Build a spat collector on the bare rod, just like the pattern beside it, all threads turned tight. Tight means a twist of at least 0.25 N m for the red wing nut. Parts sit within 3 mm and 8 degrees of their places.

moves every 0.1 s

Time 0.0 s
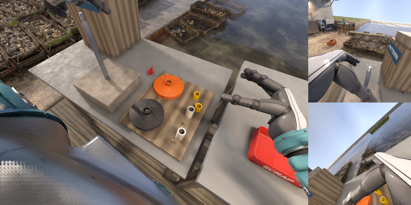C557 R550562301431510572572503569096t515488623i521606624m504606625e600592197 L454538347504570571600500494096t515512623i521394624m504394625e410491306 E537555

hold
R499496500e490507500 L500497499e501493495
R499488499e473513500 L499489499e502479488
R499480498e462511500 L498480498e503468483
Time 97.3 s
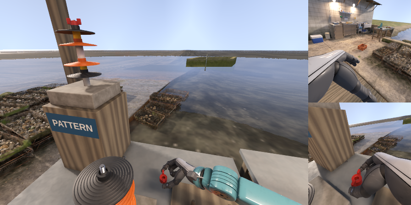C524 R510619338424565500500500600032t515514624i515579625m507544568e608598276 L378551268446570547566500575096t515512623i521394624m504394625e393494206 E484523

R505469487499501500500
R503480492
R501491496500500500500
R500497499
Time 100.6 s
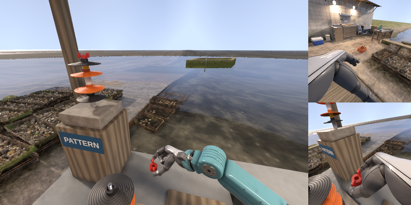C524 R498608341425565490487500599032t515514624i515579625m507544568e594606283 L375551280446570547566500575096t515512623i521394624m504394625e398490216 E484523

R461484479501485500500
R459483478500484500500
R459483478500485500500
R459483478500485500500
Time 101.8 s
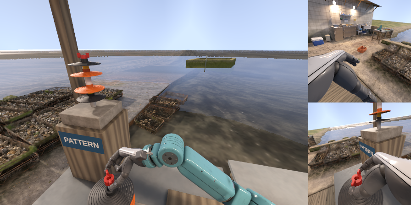C524 R465598322436566460447500585032t515514624i515579625m507544568e568604299 L375551280446570547566500575096t515512623i521394624m504394625e398490216 E484523

hold
R501503500
R501505500
R500506500
R500506500
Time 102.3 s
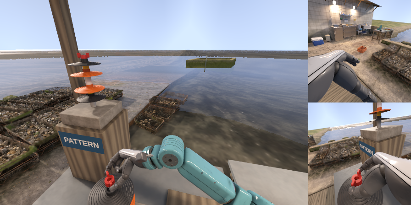C524 R465600322436566460447500585032t515514624i515579625m507544568e569605298 L375551280446570547566500575096t515512623i521394624m504394625e398490216 E484523

R500506500
R500506500
R500506500
R500506500
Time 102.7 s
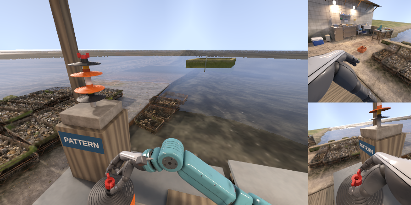C524 R465602322436566460447500585032t515514624i515580625m507544568e569606297 L375551280446570547566500575096t515512623i521394624m504394625e398490216 E484523

R500505500
R500504500
R500503500
hold
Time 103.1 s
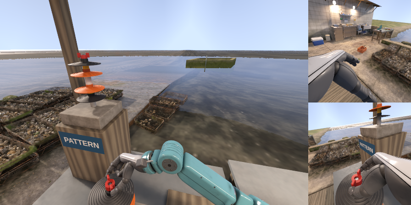C524 R465604322436566460447500585032t515514624i515580626m507544568e569607296 L375551280446570547566500575096t515512623i521394624m504394625e398490216 E484523

hold
hold
hold
R500498500503499496500t499503500i501496500
R499496499505499492500t500501500i500499500
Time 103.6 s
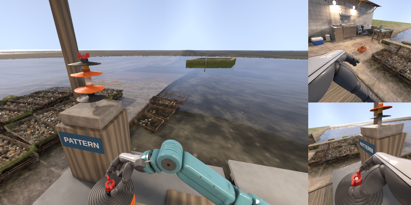C524 R465604322439569462446500584032t515514624i515580626m507544568e569606297 L375551280446570547566500575096t515512623i521394624m504394625e398490216 E484523

R499496499506500490500t500499500i500501500
R499497500506500490500i500501500
R498498500506500490500t500498500i500502500
R498498500506500490500t500497500i500503500
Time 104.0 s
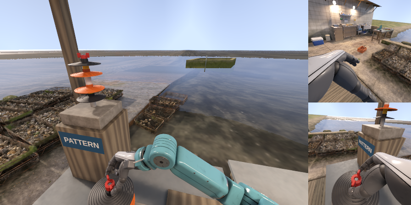C524 R464603322450581468446500584035t514512624i515582626m507544568e565602302 L375551280446570547566500575096t515512623i521394624m504394625e398490216 E484523

R498497499506500490500t500496500i500504500
R497497498506500490500m500500501
R491498491506499490500t501498500m500500503
R487498484506499491500m500500504
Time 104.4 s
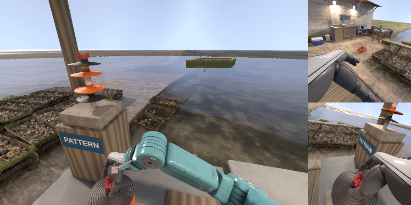C524 R462603320463590476446501584040t515509624i515585626m507544570e558597306 L375551280446570547566500575096t515512623i521394624m504394625e398490216 E484523

R496499486504500494500m500500504
R509499492
R516500504500499500500m500500502
R518500511500498501500
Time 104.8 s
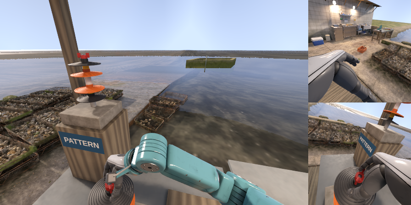C524 R466603318466591478445500584040t515509624i515585626m507544574e558596307 L375551280446570547566500575096t515512623i521394624m504394625e398490216 E484523

R520501510500498500500
R522501504500498500500
R521500495500497500500
R519500488i500498499
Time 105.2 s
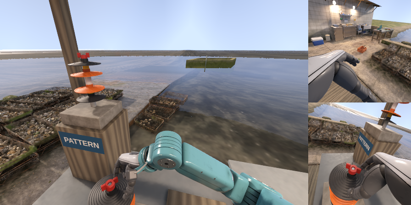C524 R474603318467591477442500582042t515508624i515588626m507544574e567596305 L375551280446570547566500575096t515512623i521394624m504394625e398490216 E484523

R511500482499498500500
R503500478499497500500i500496500
R495500479 L500500500
R487500482500498499500i500495500
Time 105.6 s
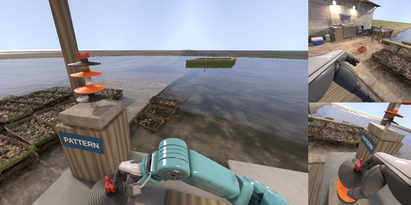C524 R475603310467591475440500580041t515508624i515587625m507544574e569598304 L375551280446570547566500575096t515512623i521394624m504394625e398490216 E484523

R481500489500497500500i500495500
R478501497500497500500
R479501506500497500500
R482500513500497500500
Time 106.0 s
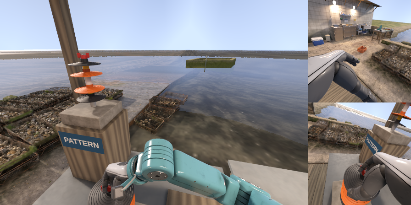C524 R467603310469591474437500577038t515508624i515580625m507544574e561598305 L375551280446570547566500575096t515512623i521394624m504394625e398490216 E484523

R489500519i501503501e495492506
R496501523500498500500i501505501
R506501523500498500500i500506500
R514501521500498500500i500505500
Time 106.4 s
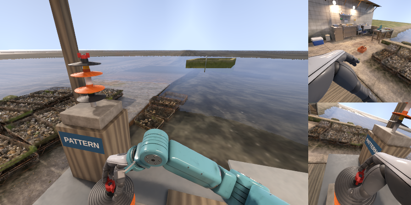C524 R466603318470591473434500575039t515509624i516583626m507544574e561595307 L375551280446570547566500575096t515512623i521394624m504394625e398490216 E484523

R519500514500498500500i499505499
R522500506500498500500i499503500
R522500497500498500500
R520501489500498500500
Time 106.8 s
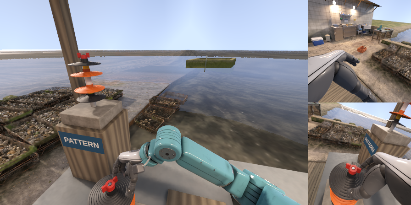C524 R475603319470591472431500573042t515509624i516589626m507544574e569594307 L375551280446570547566500575096t515512623i521394624m504394625e398490216 E484523

R514501483500498500500i499497500
R506500479500497500500i499495500
R497500479i499494500
R489500481500497500500i500494500
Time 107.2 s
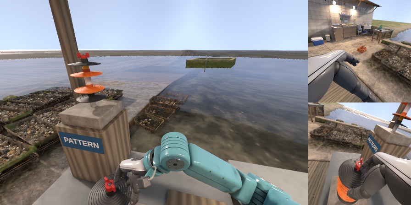C524 R476603312471591471429500571042t515508624i513588625m507544574e572596305 L375551280446570547566500575096t515512623i521394624m504394625e398490216 E484523

R482500487500497500500i501494500
R478500494499497500500i502495500
R478500503500497500500
R481501511500497500500i501501500
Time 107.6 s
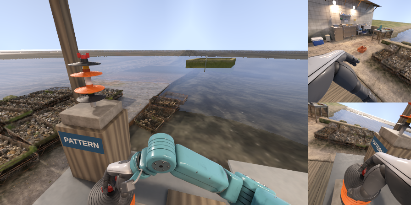C524 R468603310473591470426500567038t515508624i515579625m507544574e564596306 L375551280446570547566500575096t515512623i521394624m504394625e398490216 E484523

R487501519500498500500i501503500
R494501523500498500500i501505500
R503500523500498500500i500506500
R511500521500498500500i499506500
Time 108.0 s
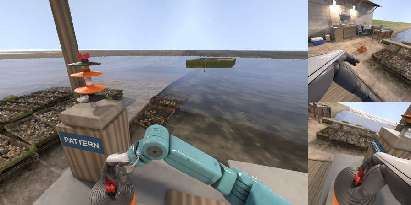C524 R467603319474591469424500565039t515509624i516583625m507544574e562594308 L375551280446570547566500575096t515512623i521394624m504394625e398490216 E484523

R518501515500498500500i499505500
R522501509500498500500i498504500
R522500499500498500500
R520500491500498500500i499499500
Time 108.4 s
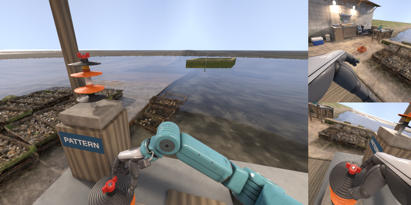C524 R475604321475591468422500562043t515509624i515590625m507544574e569593307 L375551280446570547566500575096t515512623i521394624m504394625e398490216 E484523

R515500484500498500500i499497500
R508500480500498500500i500495500
R499500479500498500500i500494500
R491501480499497500500i501493500
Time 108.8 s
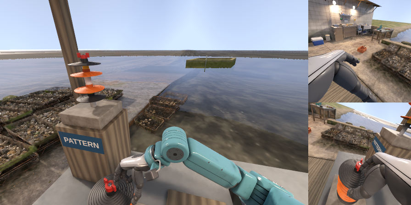C524 R477604313475591468420500560042t515508624i514588625m507544574e573595305 L375551280446570547566500575096t515512623i521394624m504394625e398490216 E484523

R484501485499497500500i501493500
R479500492500497500500
R477500501500497500500
R479500509500497500500i501501501
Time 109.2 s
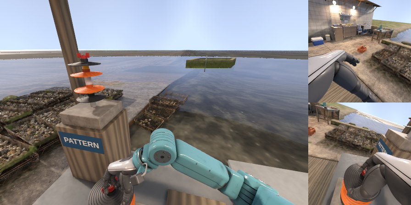C524 R469604311477591466417500556038t515508624i515580625m507544574e565595307 L375551280446570547566500575096t515512623i521394624m504394625e398490216 E484523

R485500517500498500500i501503501
R492501522500498500500i501505501
R501501523500498500500i500506500
R509501522500498500500
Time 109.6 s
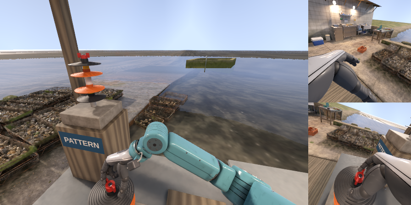C524 R467604320478591465415500553039t515509624i516583626m507544574e561593309 L375551280446570547566500575096t515512623i521394624m504394625e398490216 E484523

R517500517500498500500i499505499
R521500510500498500500
R522500501500498500500i498501499
R521500494500498500500i498499500
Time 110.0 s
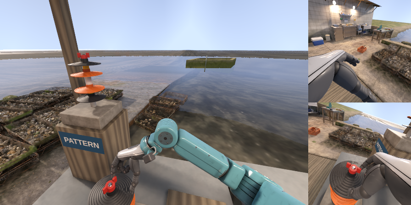C524 R475604322479591465414500550042t515509624i515589625m507544574e568592308 L375551280446570547566500575096t515512623i521394624m504394625e398490216 E484523

R516501486500498500500i499497500
R510501481500498499500i500495500
R501500478500497499500
R493500479500497500500i500493501
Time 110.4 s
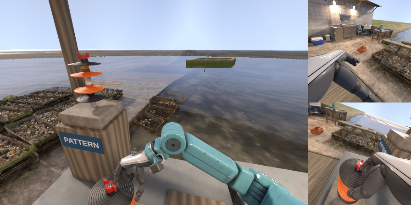C524 R478604315481591464412500548042t515508624i514587625m507544574e572593306 L375551280446570547566500575096t515512623i521394624m504394625e398490216 E484523

R485500484500497500500i501494501
R480500490500497500500i501496501
R478500499500497500500
R479501507i501501500
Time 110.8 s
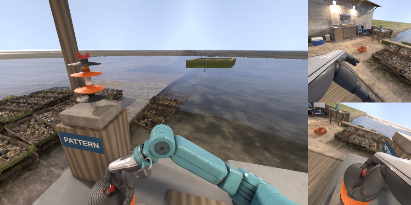C524 R470604312482591464410500544038t515509624i515579626m507544574e565594308 L375551280446570547566500575096t515512623i521394624m504394625e398490216 E484523

R483501515500499500500i501503500
R489501520i501505500
R499501522i500507500
R506500520500500500500
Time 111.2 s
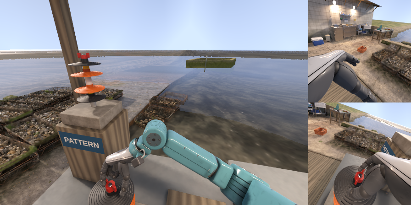C524 R467604320483591463410500543039t515509624i517583626m507544574e561592309 L375551280446570547566500575096t515512623i521394624m504394625e398490216 E484523

R507500513i499505499
Ri498504499
hold
R501500502
Rt500504500i498501500
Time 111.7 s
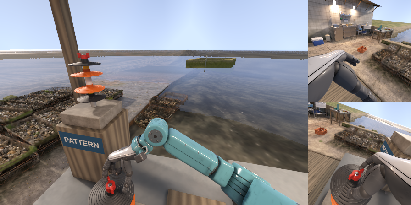C524 R468604322483591463410500543041t515509624i516587625m507544574e561591310 L375551280446570547566500575096t515512623i521394624m504394625e398490216 E484523

R499501501500500500500t500509500i499499500
R496503500t500512500
R495504498500499500500t500511500
R495503497t500509500
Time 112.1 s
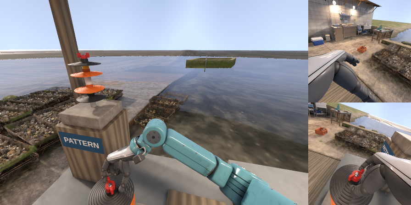C524 R467605321483591463409500542030t515520624i515586625m507544574e560591309 L375551280446570547566500575096t515512623i521394624m504394625e398490216 E484523

R495502498500498500500t500508500
R496501500t500498500i500496500
R498500502500499500500t501505498i501486499m500500498
R498499502500498500500t500501500i500495500m499500500
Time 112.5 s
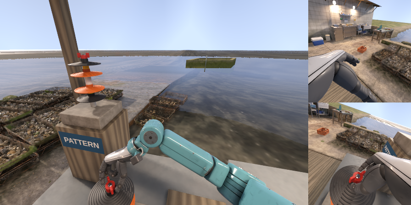C524 R465606321484591463408500540023t515524624i516581625m507544574e558591310 L375551280446570547566500575096t515512623i521394624m504394625e398490216 E484523

R498500501i500494500
R498500501i499493500m500500501
R499500501498507501500t500501500i500489500
R500500500496514502500t500502500i500497500
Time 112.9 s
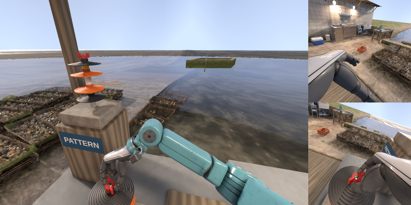C524 R465606322483591462409500542016t515526624i515571625m506543574e558591310 L375551280446570547566500575096t515512623i521394624m504394625e398490216 E484523

R502501500495517503500t501514497i501490498m500500498
R502501500495518504500t502522494i502482495m500500497
R502501500496519504500t502521493i502481494m500500497
R502501500496519504500t502522492i502480493m500500497
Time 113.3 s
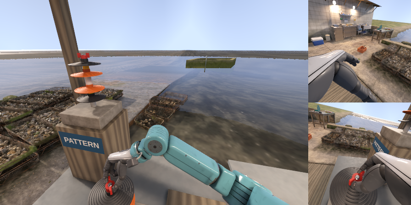C524 R465606322468587462423500564011t515529624i516569625m506544571e562596306 L375551280446570547566500575096t515512623i521394624m504394625e398490216 E484523

R503501500496518504500t503523492i503479493m500500497
R503501501496518504500m500500497
R503501500496518504500m500500497
R503500500497519504500
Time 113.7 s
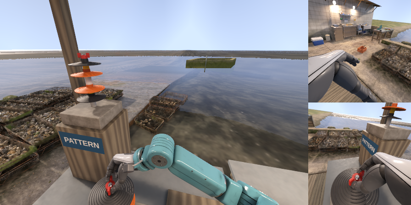C524 R465606321454582468443500582011t515530624i517568625m506544568e565601302 L375551280446570547566500575096t515512623i521394624m504394625e398490216 E484523

R503500500497519505500m500500497
R503501500497519505500
R503501500498519505500m500500497e499512487
R503501499499519506500
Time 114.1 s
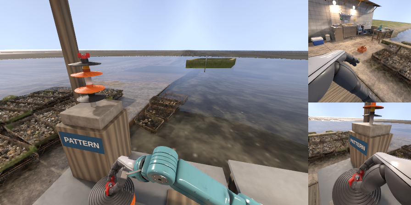C524 R465606321441578479467500594011t514529624i517568625m506544564e564607297 L375551280446570547566500575096t515512623i521394624m504394625e398490216 E484523

R503501499499519506500
R503501499499519506500t505523492m500501499
R503501499499519505500
R503501499499519505500
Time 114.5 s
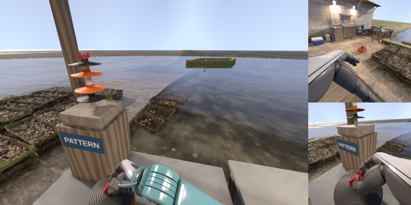C524 R465606321431572495493500600012t514529624i518568625m506544563e561613290 L375552280446570547566500575096t515512623i521394624m504394625e398490216 E484523

R503501499500519506500
R503502498500518506500
R504501499500512504500
R504501500500506501500t507524492i500480494
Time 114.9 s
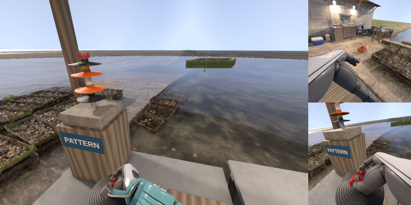C524 R465606321426567511515500599012t513529624i518568625m506545563e556618283 L375552280446570547566500575096t515512623i521394624m504394625e398490216 E484523

hold
hold
R504501502500495500500t506518494i500485496e511497506
R504500502500489500500t502506499i500495499e517494511
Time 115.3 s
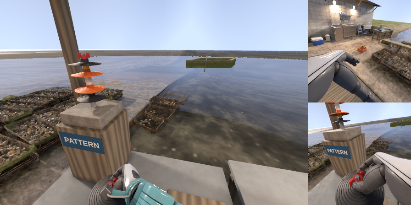C524 R465606321426567509512499599012t514529624i517568625m506545563e557617284 L375552280446570547566500575096t515512623i521394624m504394625e398490216 E484523

R504499502499492500500t499500500i501501500
R503496501t498499500
R502489500t498499499i500502500
R502481500t499499499i500503500
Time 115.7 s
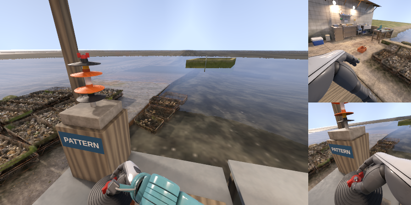C524 R466604321426567504505500600015t513527624i518570625m506545563e559615287 L375551280446570547566500575096t515512623i521394624m504394625e398490216 E484523

R509475504t500493500i499506501m500500502
R519474510t501486501i499513501m500499506
R532482516500501499500t502482501i499517501
R541492519500502498500t502485500i499514500m500500506e535492506
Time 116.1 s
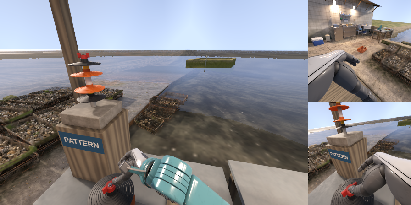C524 R474594325426567504506500600033t514515625i517583626m506544568e561612291 L375551280446570547566500575096t515512623i521394624m504394625e398490216 E484523

R545498521i498506500m500500506e543492502
R545499522500501498500i499500500e543492498
R545498522500502498500m500500503e542491495
R545498521
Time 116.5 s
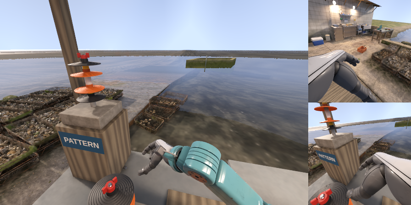C524 R493593334428569506508500600045t515506624i515588626m506544573e579608291 L375551280446570547566500575096t515512623i521394624m504394625e398490216 E484523

R542499519500502499500
R536499518500502499500
R526499513500501499500
R516499508
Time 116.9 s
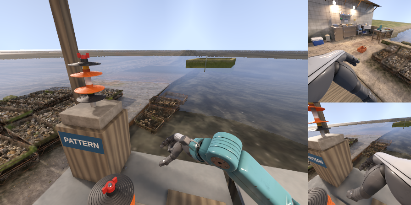C524 R509593341429570507510500599045t515506624i515588626m506544574e592604287 L375551280446570547566500575096t515512623i521394624m504394625e398490216 E484523

R507499503
R502500501
hold
hold
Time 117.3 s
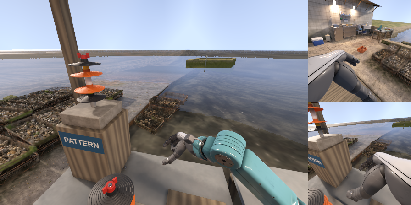C524 R511593342429570507510500599045t515506624i515588626m506544574e594603287 L375551280446570547566500575096t515512623i521394624m504394625e398490216 E484523

hold
hold
hold
hold
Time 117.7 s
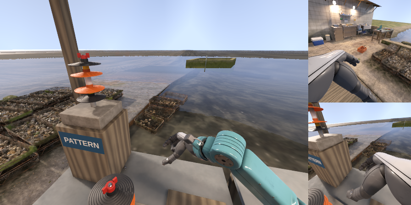C524 R510593342429570507510500599045t515506624i515588626m506544574e594603287 L375551280446570547566500575096t515512623i521394624m504394625e398490216 E484523

hold
hold
hold
hold
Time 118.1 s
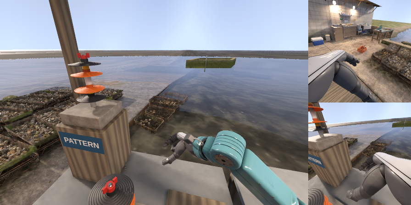C524 R510593342429570507510500599045t515506624i515588626m506544574e594603287 L375551280446570547566500575096t515512623i521394624m504394625e398490216 E484523

done
